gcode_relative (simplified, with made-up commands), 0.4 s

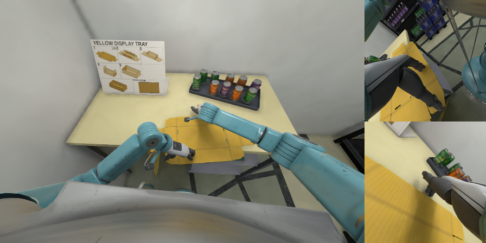R 527 -53 856, 3 -3 -100, 100 1 3, 0, tips 64 96 80, 23 80 105, 5 84 111. L 289 41 870, -1 9 -100, -17 98 9, 96, tips 15 12 123, 21 -106 124, 4 -106 125. Base. Camera 118 7 1419, 56 6 -83, 10 -99 0

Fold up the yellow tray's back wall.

T1 G91 G1 X-6.0 Y17.9 Z5.5 A11.9 B8.3 C2.8 S0.0
T2 G91 G1 X0.0 Y-0.3 Z-4.5
